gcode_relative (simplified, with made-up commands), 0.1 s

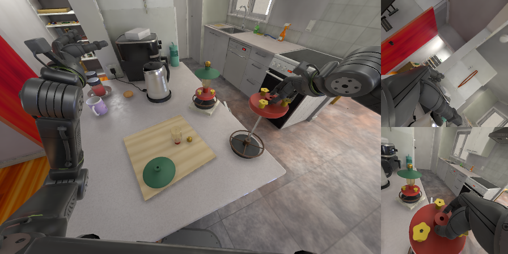R 525 -260 1224, 18 39 -90, 94 -33 5, 15, tips 13 20 104, 13 57 105, 5 38 52, -9 36 47, -19 36 43. L 518 286 1395, 91 -37 17, -36 -93 -12, 81, tips 13 10 103, 18 -89 104, 3 -89 105, -11 -90 102, -24 -88 86. Base. Camera 140 -3 1484, 67 4 -74, 6 -100 -1

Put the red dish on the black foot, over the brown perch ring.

T1 G91 G1 X-0.2 Y0.2 Z-4.4 A0.0 B0.0 C0.0 S0.2
